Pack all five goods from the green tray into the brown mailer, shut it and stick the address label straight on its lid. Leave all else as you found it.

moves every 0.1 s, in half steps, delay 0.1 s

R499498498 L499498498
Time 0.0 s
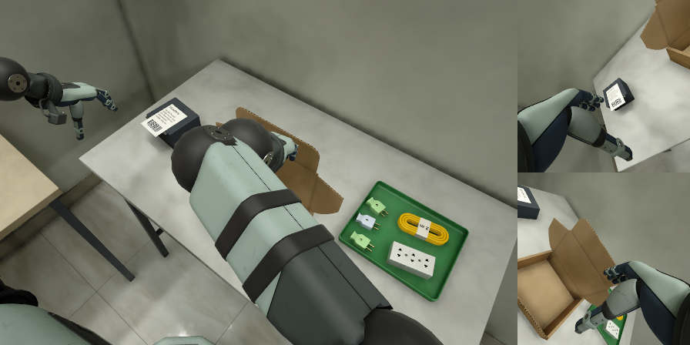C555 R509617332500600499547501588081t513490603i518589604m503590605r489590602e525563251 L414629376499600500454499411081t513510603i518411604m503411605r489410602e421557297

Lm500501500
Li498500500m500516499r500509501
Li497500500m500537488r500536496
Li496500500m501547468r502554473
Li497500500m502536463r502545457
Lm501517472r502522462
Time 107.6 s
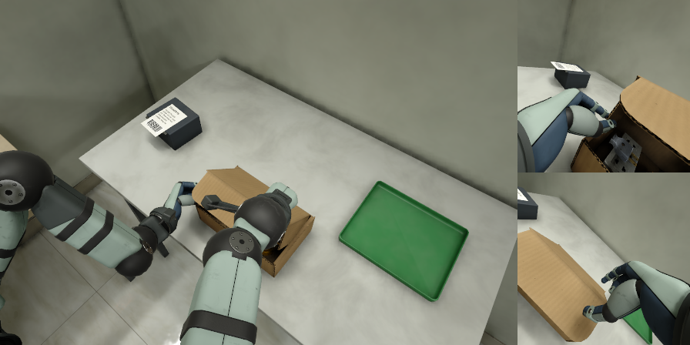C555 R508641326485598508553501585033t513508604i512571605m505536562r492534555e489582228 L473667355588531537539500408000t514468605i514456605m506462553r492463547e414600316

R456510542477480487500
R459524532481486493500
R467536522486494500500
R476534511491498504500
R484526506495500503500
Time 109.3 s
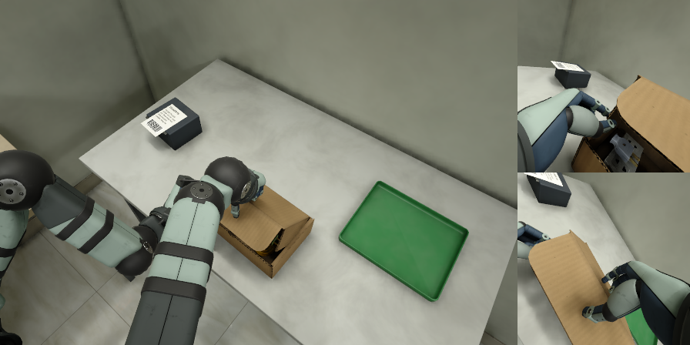C555 R496649335490599487542515589034t513507605i513571605m505536562r492534555e479588247 L472668355588531537539500408000t514468604i516456605m506462553r492463547e414600316

R506506494500510500500t500501500i501496501 L499500498i502500500e506492487
Rt500506499i500491499m500500499r500500499 L498498497t501501500i501499500e506492487
Rm500500498r500500498 L489498488i501499500e511488476
L478498481t500503500i500496500m500501502r500501502e512482468
R501502494t500507500i500492500m500500498r500500498 L466494477499506503500t500507500i499492500m500501504r500501504e492480481
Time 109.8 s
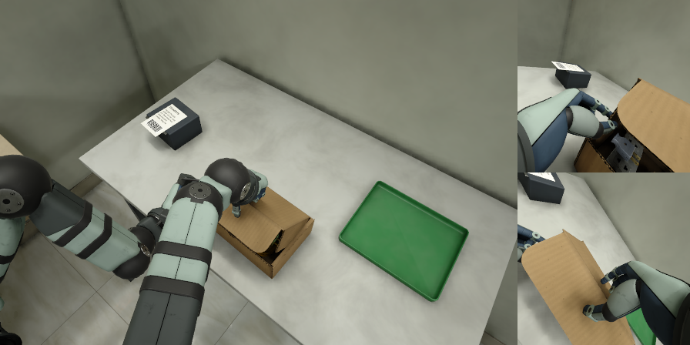C555 R497650335490599488547515587029t513510604i513567605m505536561r492534554e478588247 L471667354588531536538500408000t514470605i518454606m506462553r492463547e416598312

Ri500492500m500500497r500500498 L457490478499510506500t499508500i497491500m500501506r500502505e458480513
Rt499507500r500500498 L461490492497516507500t499505500m500500505r500502505
Rt499504499m500500497r500500498 L469490508498518508500i497496500m500500505r500501504
Rt499502500i500497500r500501498 L473486513498520508500r500501503
Rt499501500i500499500m500501500r500501499 L474484512498522508500i498499500r500500502
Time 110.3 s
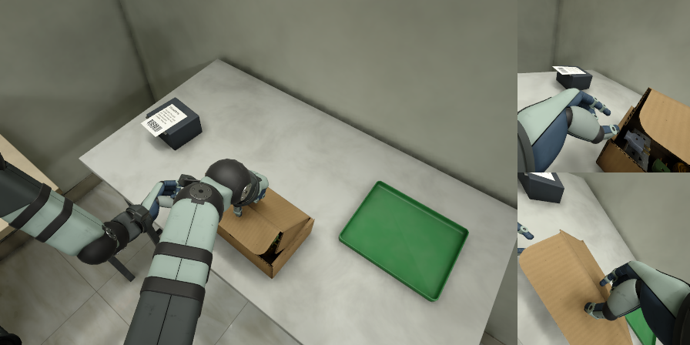C555 R497650335490599488547515587024t513513604i512563605m505536557r492534551e479588247 L462665352589537525527500404011t513477605i515445606m506463561r492466554e399592317

Rt499500500m500500502r500500501 L477482513501524509500
L480482513499524510500t500499500i499500500r500500501
Ri501500500m500500502r500499502 L484480520499528513500
Rt500499500m500500502r500500502 L493478529500534514500
Rm500500502 L511478541500536514500
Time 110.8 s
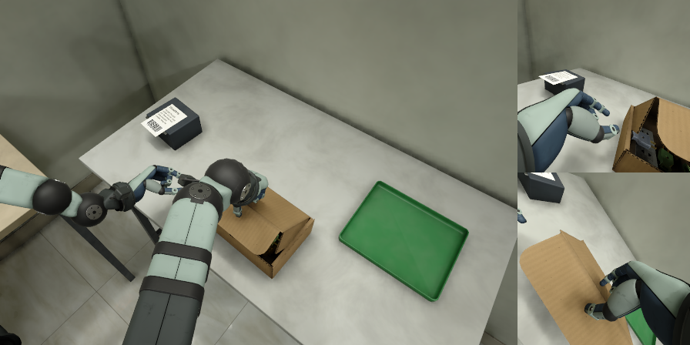C555 R497650335490599488547515587025t512512604i513563606m505537559r492534553e479588247 L456661358588547499500499400011t513477605i513444606m506463562r492466555e353606328

L531480549500534514500
Rm500500501r500500501 L548480557499532517500
Rm500500501 L557480560499532517500
L567486557498532516500
L574494549498532516500
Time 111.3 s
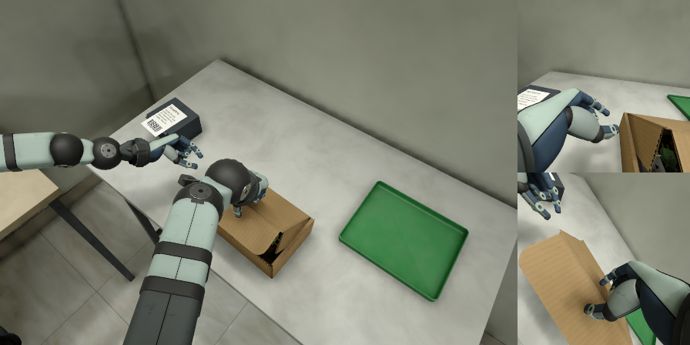C555 R497650335490599488547515587026t513511604i513563605m505537561r492534554e479588247 L467657372577558475472496404010t513477605i513444606m506463562r492466555e359606330

L585506534500530514500
L596516518500528514500
L599526501501524512500
L599530489501520509500
L597534486500518507500
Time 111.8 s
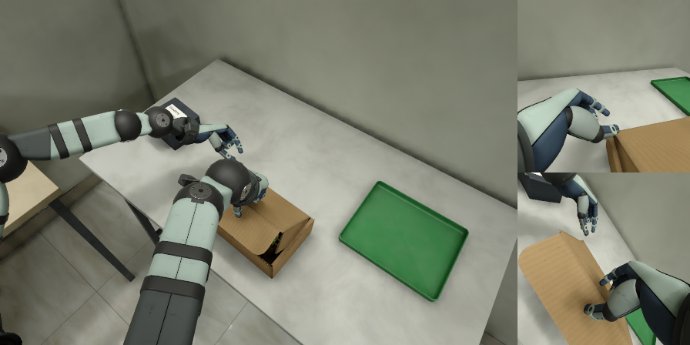C555 R497650335490599488547515587026t513511604i513563605m505537561r492534554e478588247 L494662377558568455446490416010t513477605i513444606m506463562r492466555e395613335

L594534486498518508500
L580530487500514507500
L560520489501510504500
Rr500500501 L532508493501506502500
hold
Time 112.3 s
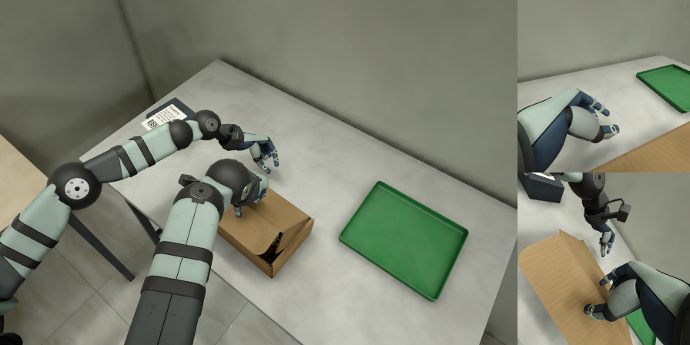C555 R497650335490599488547515587026t513511604i513563605m505537561r492534554e478588247 L512669375548570447437485424010t513477605i513444606m506463562r492466555e417628332

hold
hold
hold
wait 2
L500504486
L507512474
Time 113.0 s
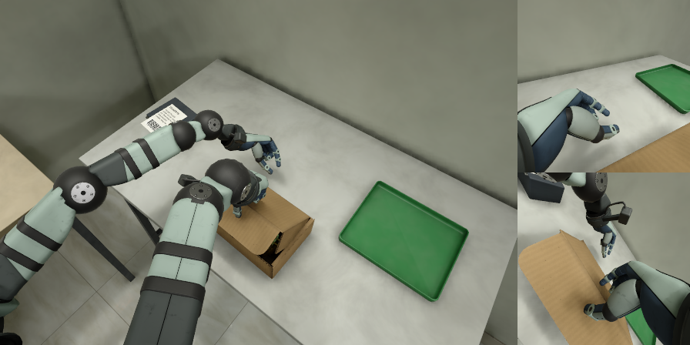C555 R497650335490599488547515587026t513511604i513564606m505537561r492534555e478588247 L513669375548570447437486424010t513477605i513444606m506463562r492466555e419630331

L511518466500502500500
R501500497502500499500 L513522462
R499504496504500495500 L513518465500502500500
R497510495509500492500 L508512473
R496514493516502487500 L503508483
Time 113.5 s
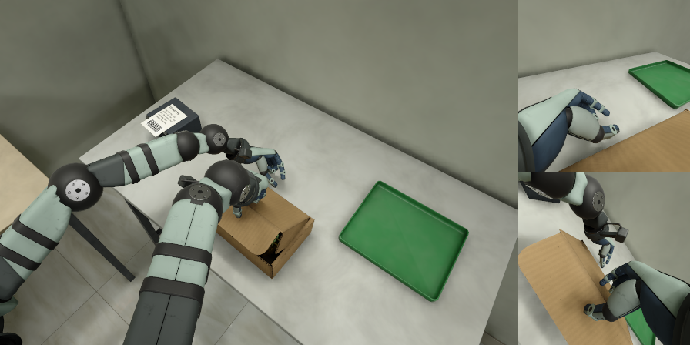C555 R497651335492599490548512587027t513511604i513563605m505537561r492534555e478587246 L516675366547570447436486425010t513477605i513444606m506463562r492466555e418627331

R497516492519502485500
R497520492519500485500
R498522494521500484500i499504500m500500501
R501522497519500485500t499499500i499507500
R503522501517500486500t499499500m500500501
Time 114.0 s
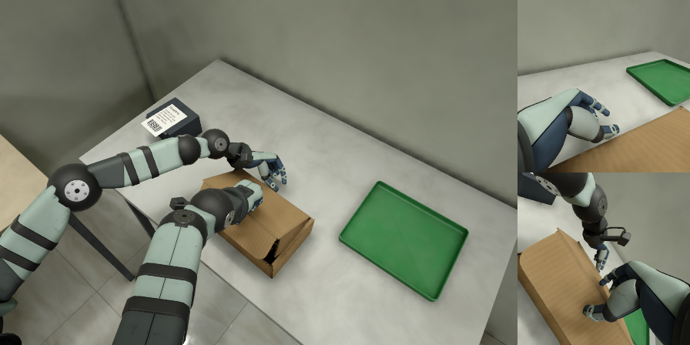C555 R497655334505600505549493587028t513509604i513564606m505536561r492534555e476584242 L516675365547570447436486425010t513476605i513444606m506463562r492466555e418627331

R506520506511502491500i500504500
R511520509 Lt500501500
R513518513500500500500 Lt499502500
R514518510t499507501
R508520504505500497500t499509501 Lt499504500
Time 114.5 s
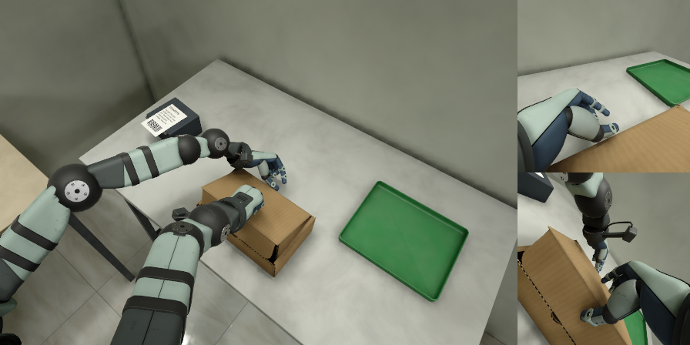C555 R498660336511599512548484586039t513501604i512570606m505536562r492534555e476586244 L516675365547570447436486424008t513474604i513444606m506463562r492466555e418627331

R501522497512500489500t499512501e503506508 Lt498506500
R494522492516500487500t499513500 Lt498507500
R492520488516500487500t500512500
R491518489514500488500t500511499 Lt498508501
R492514491511500491500t500510499 Lt498509501
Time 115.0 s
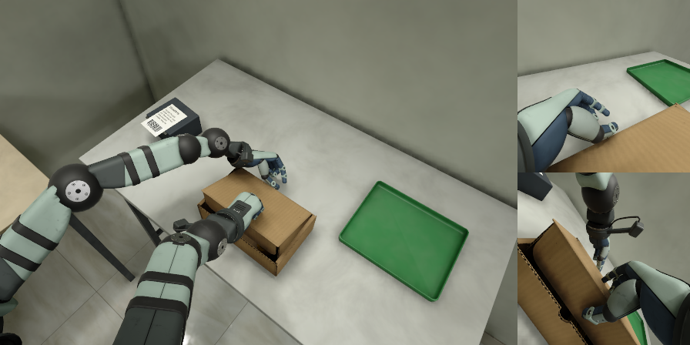C555 R498665335518596521547473584036t512506605i512572605m505536562r492534555e475586245 L517675366547570447436486425007t514473603i513444606m506463562r492466555e418628331

hold
R498504497i501495500 Lt497509501
R499502498t501507500i501494500
Ri501493500 Lt497508501
Ri501492500 Lt497508501
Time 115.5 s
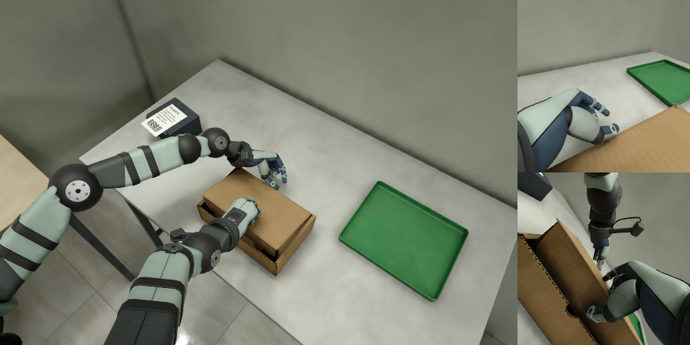C555 R497667334522594525545467583034t512510604i512575605m505536562r492534555e474586246 L517675366547570447436486425010t513476604i513444606m506463562r492466555e418627331

Rt502506500i501491500
Ri501491500 Lt496507501
Ri501491500
Ri501491500 L499498498
Rt502506500i501490500 Lt496506501
Rt501506500 L498500497
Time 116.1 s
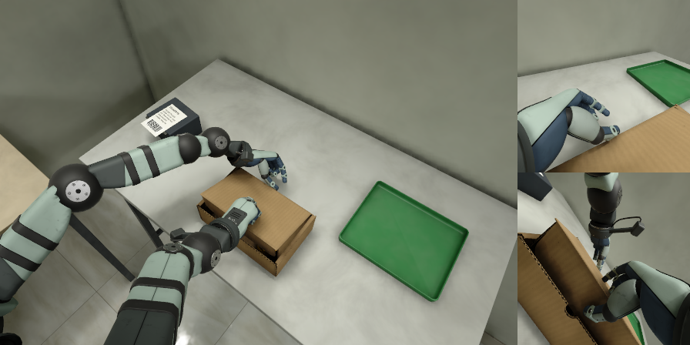C555 R497667334522594525545467583033t513509604i513573605m505536562r492534555e474586246 L517674366547570446436485425013t512479605i513444606m506463562r492466555e418628331

Ri500490500 Lt498503500
Rt501506500 L498498497
Ri500490500 Lt498502500
Ri501490500
Lt499501500
Ri501490500
R499502498500500500500 Lt500501500
Lt500501500
Ri501490500 Lt500500499
Rt501507500
R497502499499500503500t501503500i501494500 Lt500503500i499498500
R497502499499502510500t501498501i501498501 Lt500507500i499494499
R497504499499506517500t501494501i500503501 Lt501512500i500491499
